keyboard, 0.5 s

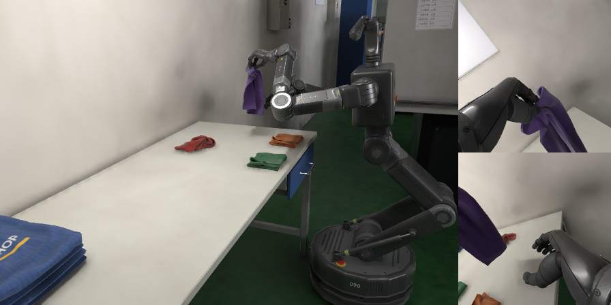R 225 464 2131, -37 43 -82, -91 0 41, 56, tips 15 11 124, 21 82 125, 4 82 125, -13 83 122, -27 85 109. L 121 234 1965, -49 74 46, 54 67 -51, 0, tips 15 -41 124, 22 -56 127, 3 -57 125, -12 -49 121, -28 -50 109. Base. Camera 1405, -1 33 94, 100 3 0

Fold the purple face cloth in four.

R> x1
